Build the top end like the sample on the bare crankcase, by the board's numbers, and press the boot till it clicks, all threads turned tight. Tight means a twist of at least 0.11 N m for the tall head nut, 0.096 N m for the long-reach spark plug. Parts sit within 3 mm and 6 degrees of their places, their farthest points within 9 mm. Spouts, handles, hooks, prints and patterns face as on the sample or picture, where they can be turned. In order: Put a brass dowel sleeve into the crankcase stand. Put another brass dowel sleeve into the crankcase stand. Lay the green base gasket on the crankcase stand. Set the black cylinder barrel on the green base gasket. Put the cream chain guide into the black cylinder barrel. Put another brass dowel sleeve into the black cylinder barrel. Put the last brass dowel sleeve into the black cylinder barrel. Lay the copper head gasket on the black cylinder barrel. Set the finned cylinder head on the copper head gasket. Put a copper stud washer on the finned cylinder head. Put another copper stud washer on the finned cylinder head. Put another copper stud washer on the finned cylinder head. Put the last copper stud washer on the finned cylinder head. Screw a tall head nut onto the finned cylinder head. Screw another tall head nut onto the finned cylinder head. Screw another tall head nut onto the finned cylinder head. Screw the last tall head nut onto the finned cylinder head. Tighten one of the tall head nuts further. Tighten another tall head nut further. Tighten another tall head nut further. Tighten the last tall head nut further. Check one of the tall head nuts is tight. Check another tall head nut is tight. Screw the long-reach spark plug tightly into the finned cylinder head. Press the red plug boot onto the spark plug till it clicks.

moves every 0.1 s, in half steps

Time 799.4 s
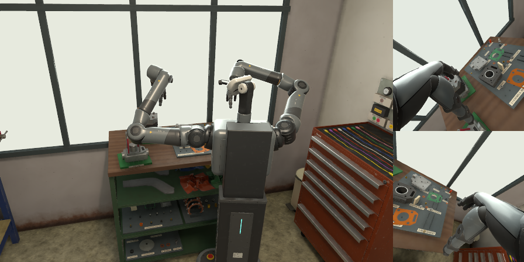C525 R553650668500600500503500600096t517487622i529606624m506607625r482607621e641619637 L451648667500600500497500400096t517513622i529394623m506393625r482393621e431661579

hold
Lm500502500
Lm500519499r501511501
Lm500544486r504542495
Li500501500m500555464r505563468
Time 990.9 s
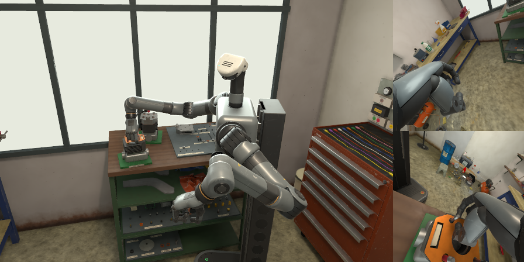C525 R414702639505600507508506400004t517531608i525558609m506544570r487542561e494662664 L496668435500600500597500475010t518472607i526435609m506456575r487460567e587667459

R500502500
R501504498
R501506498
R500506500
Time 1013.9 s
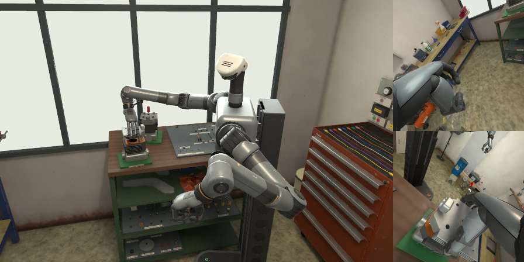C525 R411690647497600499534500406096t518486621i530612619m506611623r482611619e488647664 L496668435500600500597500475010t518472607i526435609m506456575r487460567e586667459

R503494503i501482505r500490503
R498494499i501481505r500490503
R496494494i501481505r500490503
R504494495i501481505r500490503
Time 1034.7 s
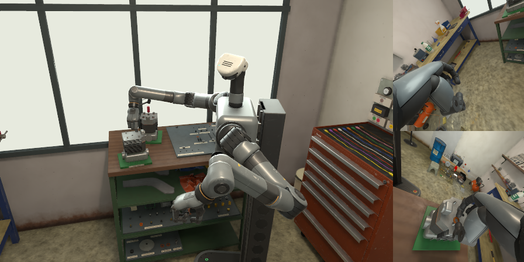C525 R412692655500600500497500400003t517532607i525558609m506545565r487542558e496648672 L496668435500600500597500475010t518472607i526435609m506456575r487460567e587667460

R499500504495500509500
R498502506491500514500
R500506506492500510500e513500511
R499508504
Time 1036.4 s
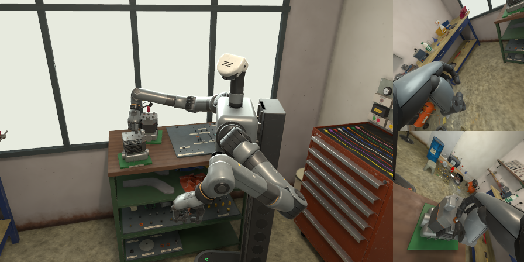C525 R411696656493600495497495400003t517531607i525558609m506545565r487542558e498655671 L496668435500600500597500475010t518472607i526435609m506456575r487460567e587667459

Rt500501500i500499500
Rt500499500i500501500
Rt500498500i500502500
Rt500497500i500503500
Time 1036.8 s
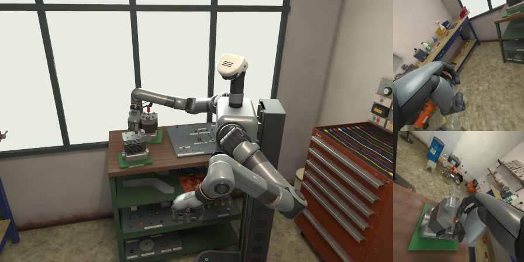C525 R411696656493600495497495400005t517531607i525559609m506545565r487542558e498657670 L496668435500600500597500475010t518472607i526435609m506456575r487460567e587667459

R500500500t500497500i500503500
Rt500494501i501505500m500500502r500500501
Rt500496501m500499505r500499505
Ri500503500m500499507r500498506
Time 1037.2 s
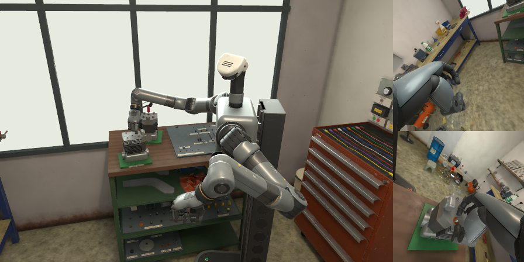C525 R411696656493600495497495400012t517526608i526564609m506544569r487541561e498657670 L496668435500600500597500475010t518472607i526435609m506456575r487460567e587667459

Rt500499500m500500506r500499506
Rt500501500i500501500m500500504r500499504
Rm500500503
hold
R500496500r500500501
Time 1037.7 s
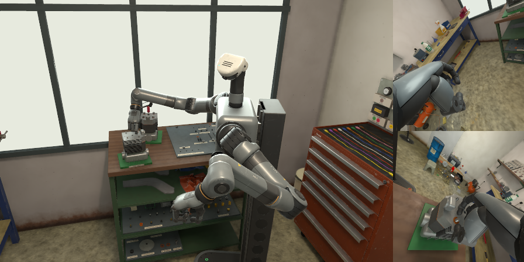C525 R411696656493600495497495400011t517527608i526566609m506543575r487540566e498657670 L496668435500600500597500475010t518472607i526435609m506456575r487460567e587667459

R500492500
R500486500
R500482500
R502474501
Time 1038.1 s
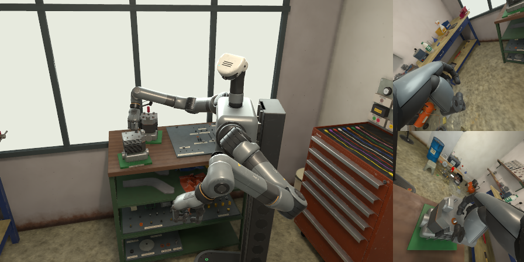C525 R411694656493600495497495400011t517527608i526566609m506543575r487540567e498656670 L496668435500600500597500475010t518472607i526435609m506456575r487460567e587667459

R507466504500502500500
R524458517500506500500
R547460535501510498500
R572478556501516498500
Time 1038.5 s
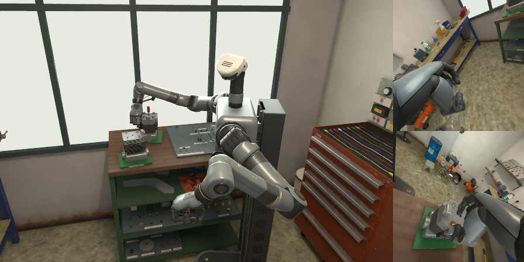C525 R416685660493600496493496400011t517527608i526566609m506543575r487540567e503654675 L496668435500600500597500475010t518472607i526435609m506456575r487460567e587667459

R590500569501522498500
R597520574501524498500
R595530573501524498500
R594538570499524497500
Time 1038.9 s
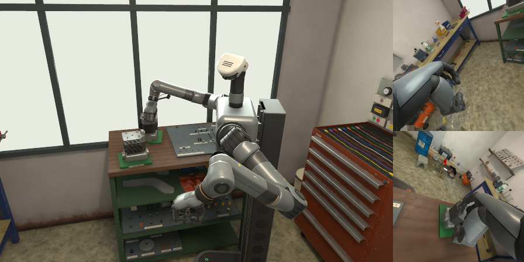C525 R436688676493600498476496403011t517527608i526566609m506543575r487540567e527654685 L496668435500600500597500475010t518472607i526435609m506456575r487460567e586667459

R592542570499524496500
R592546570501524496500
R592548570501524496500
R592550570501524496500
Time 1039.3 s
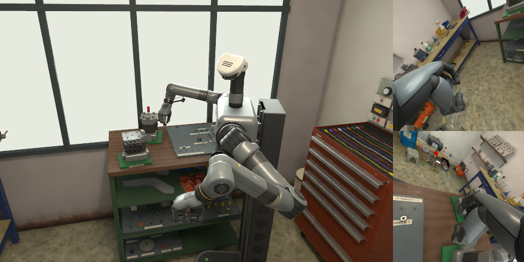C525 R453696689495600499460497408011t517527608i526566609m506543575r487540567e549653687 L496668435500600500597500475010t518472607i526435609m506456575r487460567e587667459

R591552567501524496500
R591552567499524496500
R590552569499524496500
R590554569501524496500
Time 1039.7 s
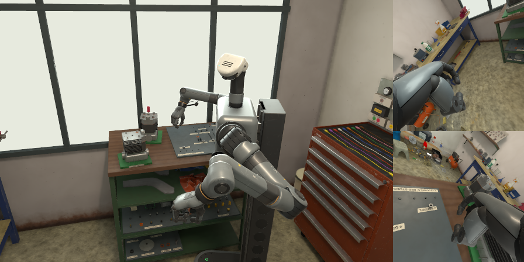C525 R473707704497600499444497417011t517527608i526566609m506543575r487540567e564656683 L496668435500600500597500475010t518472607i526435609m506456575r487460567e587667459

R589554567501524496500
R587556566501524496500
R586558563501522498500
R576556556501518498500
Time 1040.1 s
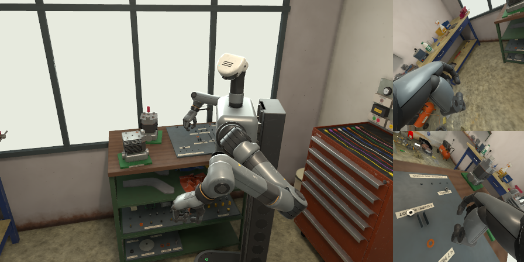C525 R495721720498600500428499430011t517527608i526566609m506543575r487540567e572660679 L496668435500600500597500475010t518472607i526435609m506456575r487460567e587667459

R558548545501512498500
R536538529501508498500
R516524514
R507512504
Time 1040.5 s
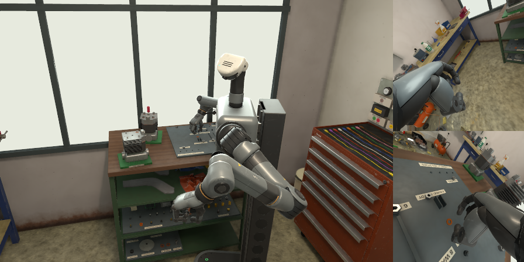C525 R504730727499600500424499435011t517527608i526566609m506543575r487540567e572663678 L496668435500600500597500475010t518472607i526435609m506456575r487460567e587667459

R504506501
hold
hold
hold
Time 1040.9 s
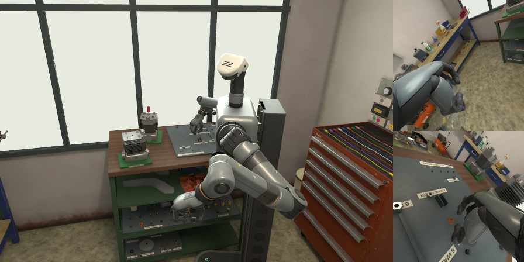C525 R504731727499600500424500435011t517527608i526566609m506543575r487540567e572663678 L496668435500600500597500475010t518472607i526435609m506456575r487460567e587667459

R500510494
R499520489
R499526489
R500522494500498500500
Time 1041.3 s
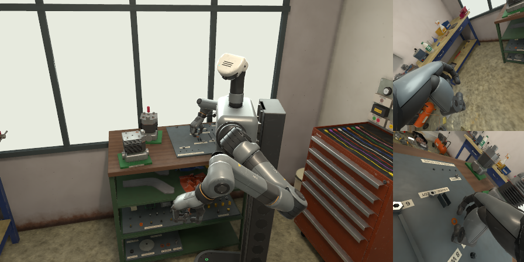C525 R504734726499600500424500435011t517527608i526566609m506543575r487540567e572665677 L496668435500600500597500475010t518472607i526435609m506456575r487460567e587667459

R501518498
R500512500
R500506500
R500504500
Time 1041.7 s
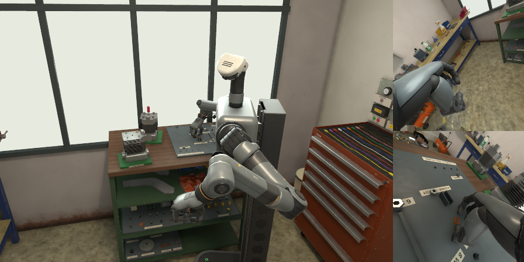C525 R504737725499600500424500434011t517527608i526565609m506543575r487540567e572666677 L496668435500600500597500475010t518472607i526435609m506456575r487460567e587667459

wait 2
R502506501t500505500i500496500
R502508501499500497500
R502510501i500496500
Ri500496501
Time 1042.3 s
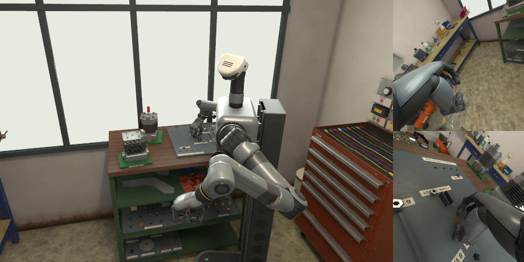C525 R504737725500600500425500434005t517531607i525562608m506543575r487540567e571666677 L496668435500600500597500475010t518472607i526435609m506456575r487460567e587667459

hold
Rt500501501i500496501
Rt500502501i500496501
Rt500500501i500498501
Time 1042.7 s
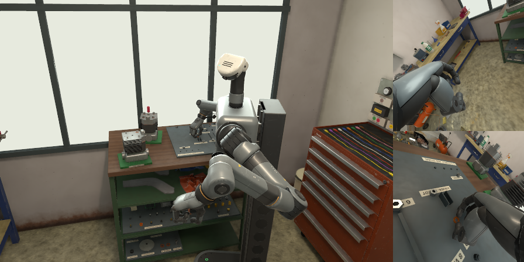C525 R504737725500600500425500434003t517532608i525558609m506543575r487540567e571666677 L496668435500600500597500475010t518472607i526435609m506456575r487460567e587667459

Rt500500499i500499499m500500499r500500499
Rt501502498i500498498m500500497r500500497
R503508503
R503504503t501503500i500496500m500500497r500500497
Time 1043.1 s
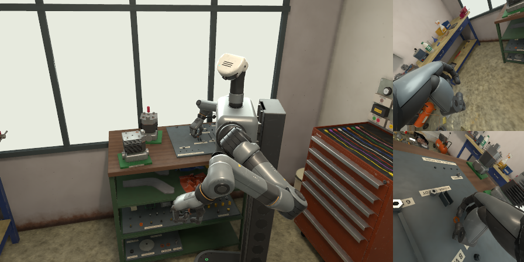C525 R504737725500600499425500434003t517531606i525559608m506544572r487540564e571666677 L496668435500600500597500475010t518472607i526435609m506456575r487460567e587667459

R503498503t500503500m500500497r500500497
R502492501
R493480496t501505499m500500497r500500497
R479468487
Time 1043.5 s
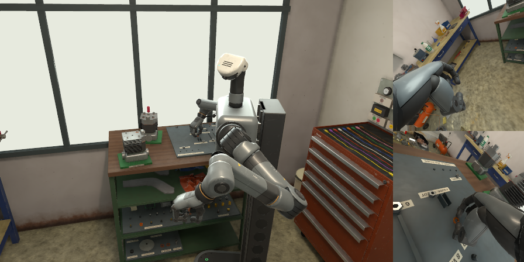C525 R503734725500600500424500435003t517531608i525558609m506544569r487540561e572665677 L496668435500600500597500475010t518472607i526435609m506456575r487460567e587667459

R453454469i500496498m500500497r500501498
R430444453500502500500
R412442442
R406446436499502502500m500501498r500501499e485486512
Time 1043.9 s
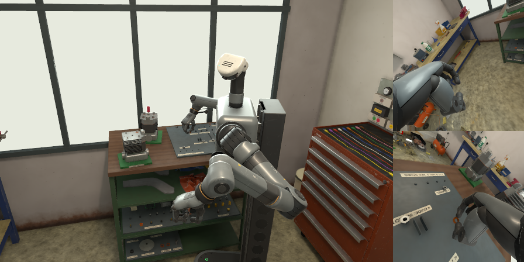C525 R488722714501600500424501435003t517532608i525558609m506544566r487541559e572663678 L496668435500600500597500475010t518472607i526435609m506456575r487460567e586667459

R403448433
R399450431
R399452431500502500500
R398452433
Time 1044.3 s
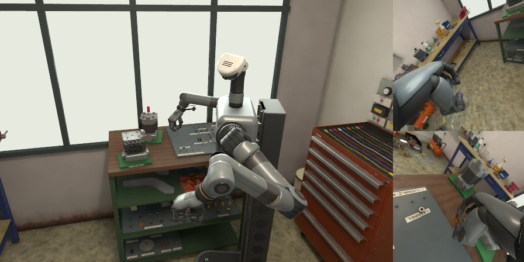C525 R466711699501600500423501436003t517532608i525558609m506545565r487542558e564660682 L496668435500600500597500475010t518472607i526435609m506456575r487460567e587667459

R399452431499502502500
R399454431e435484518
R399456431
R400456434
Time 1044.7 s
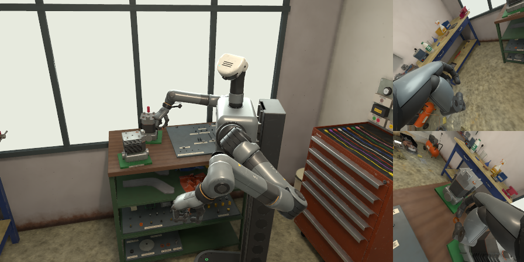C525 R447703686501600500423501436003t517532608i525558609m506545565r487542558e550657685 L496668435500600500597500475010t518472607i526435609m506456575r487460567e587668459

R398458433501502503500
R397460431
R397462431499502502500
R397464431
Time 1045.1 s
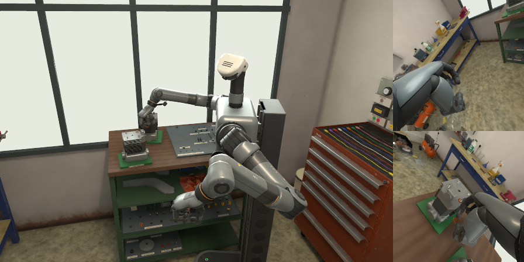C525 R425694671501600500422501437003t517532608i525558609m506545565r487542558e530656685 L496668435500600500597500475010t518472607i526435609m506456575r487460567e587667459

R396470428499502502500
R396476428
R404492435
R420506445
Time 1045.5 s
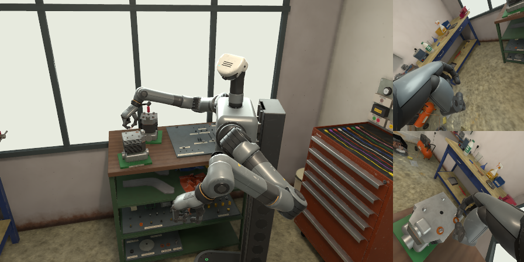C525 R401689655501600500422501438003t517532608i525558609m506545565r487542558e507657676 L496668435500600500597500475010t518472607i526435609m506456575r487460567e587667459

R451516464
R478520484
R493518496
R498510499
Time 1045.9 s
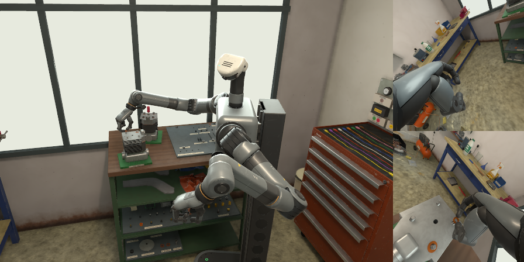C525 R396692652501600500422500438003t517532608i525558609m506545565r487542558e501659671 L496668435500600500597500475010t518472607i526435609m506456575r487460567e587667459

hold
hold
hold
hold
hold
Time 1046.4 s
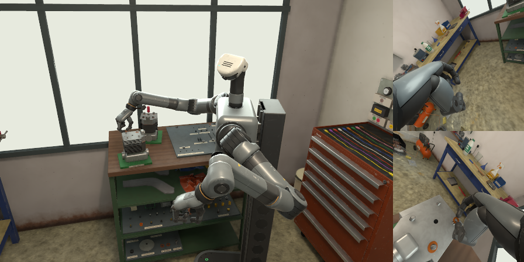C525 R396692652500600500422500438003t517532608i525558609m506545565r487542558e501659671 L496668435500600500597500475010t518472607i526435609m506456575r487460567e586667459

R499502504501500503500
R496504505503500503500
R497508503
R499510502
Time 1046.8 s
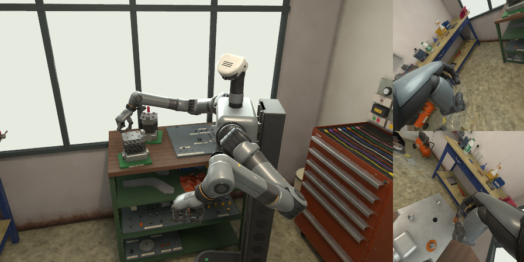C525 R395693652499600501422500438003t517532608i525558609m506545565r487542558e501659671 L496668435500600500597500475010t518472607i526435609m506456575r487460567e586667459

R500512500
R500512500
R500512500
R500510500
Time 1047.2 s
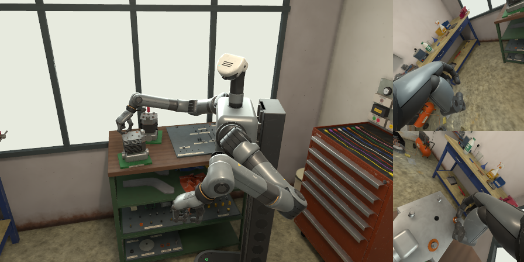C525 R395696652499600501422500438003t517531608i525558609m506545565r487542558e501660671 L496668435500600500597500475010t518472607i526435609m506456575r487460567e586667459

R500506500
hold
hold
Rt501503499
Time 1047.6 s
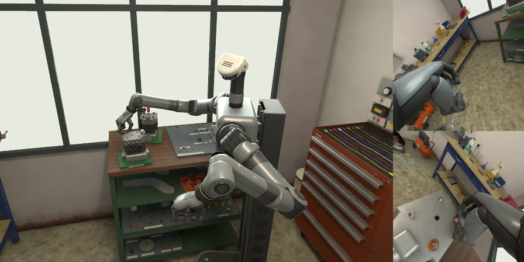C525 R395696652499600501422500438003t517531608i525558609m506545565r487542558e501660671 L496668435500600500597500475010t518472607i526435609m506456575r487460567e586667459

R500500500t500501499i500499499
Rt500499500i500501500
R500498500t500498500i500502500
R500496500t500498500i500503500
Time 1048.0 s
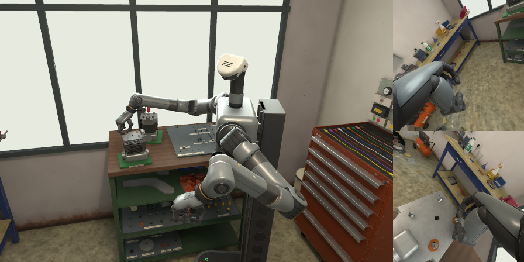C525 R395696652499600501422500438004t517531608i525559609m506545565r487542558e501660671 L496668435500600500597500475010t518472607i526435609m506456575r487460567e587667459

R500492500t500496500i500506500m500500502r500499502
R500486500t500497500m500499505r500499505
R502482501t500499500m500500506r500499506
R508476503m500500506r500499505
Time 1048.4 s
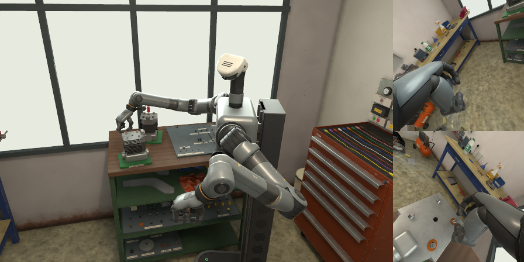C525 R396693652499600501422500438010t517528608i526564609m506544570r487540564e501659671 L496668435500600500597500475010t518472607i526435609m506456575r487460567e587667459

R518472510m500500505r500500503
R545474528r500500502
R575480545m500500502
R596492558r500500501
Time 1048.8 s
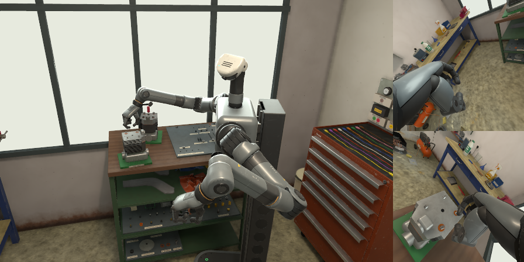C525 R407688659499600501422500438010t517528608i526564609m506544574r487540566e510658677 L496668435500600500597500475010t518472607i526435609m506456575r487460567e587667459

R605504564
R608512562499498497500
R608516562
R606520562501498498500
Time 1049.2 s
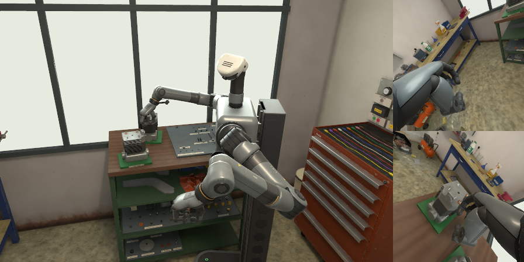C525 R430691673499600501422500437010t517528608i526564609m506544574r487540567e533655685 L496668435500600500597500475010t518472607i526435609m506456575r487460567e586667459

R608522562501496498500
R605524564
R605526564498498499500
R607528564
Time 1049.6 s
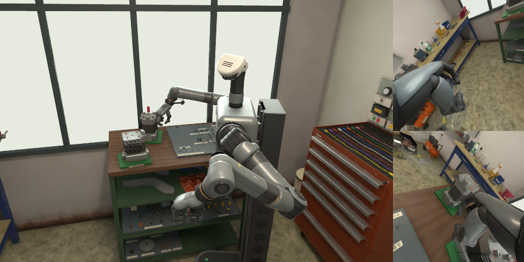C525 R450695685498600501423499436010t517528608i526564609m506544574r487540567e554655685 L496668435500600500597500475010t518472607i526435609m506456575r487460567e587667459

R607528564499498497500
R605530564e568508479
R605530564
R607532564499498497500
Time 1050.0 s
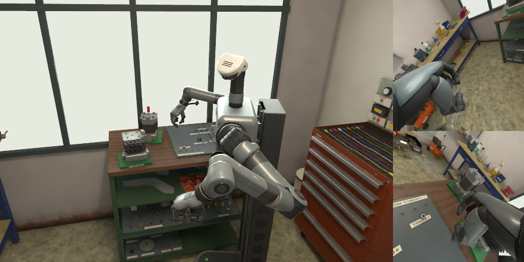C525 R473701698498600501424499435010t517528608i526564609m506544574r487540567e570658680 L496668435500600500597500475010t518472607i526435609m506456575r487460567e587667459

R607532564
R605532564
R607532564501498498500
R605532564
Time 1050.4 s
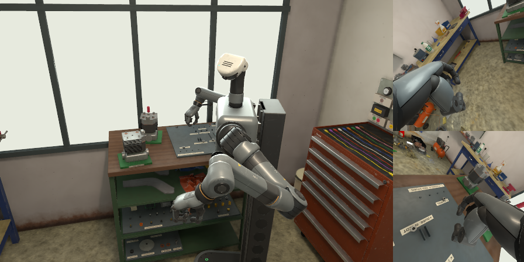C525 R498709714498600500425499434010t517528608i526564609m506544574r487540567e580661675 L496668435500600500597500475010t518472607i526435609m506456575r487460567e587667459

R604532561499498497500e523494489
R606534562
R603532563501498498500
R604534561
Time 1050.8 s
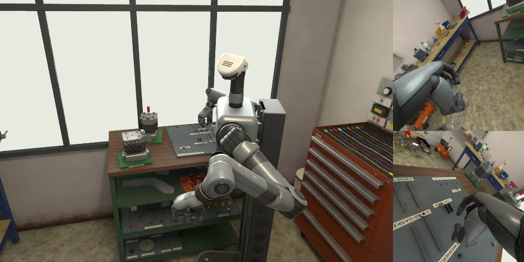C525 R518715726499600500425499433010t517528608i526564609m506544574r487540567e584660673 L496668435500600500597500475010t518472607i526435609m506456575r487460567e587667459

R602534560501498498500
R602538560
R598538559501498498500
R587538553
